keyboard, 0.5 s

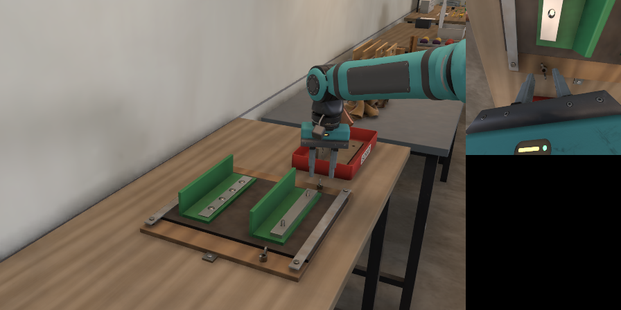R 221 504 1080, 0 100 0, -99 0 14, 36. Camera 1402, 0 39 92, 100 -1 0

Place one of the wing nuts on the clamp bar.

> f30 w2 x4
